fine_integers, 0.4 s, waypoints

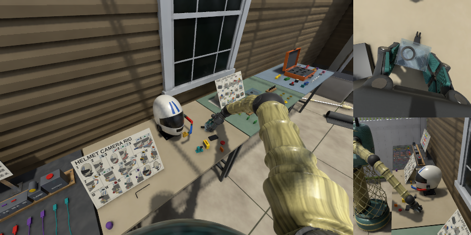R 901 -517 847, 19 49 -85, 94 -35 1, 66. Base. Head -15 40. Camera 133 -23 1684, 74 -19 -64, -26 -97 0
90149,-51725,84676,-22619,-15735,-6563,6560,0,0,0,-2579,6991

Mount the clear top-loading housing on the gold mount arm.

89607,-50976,87800,-22066,-17197,-7387,5801,1,0,0,-2574,6992
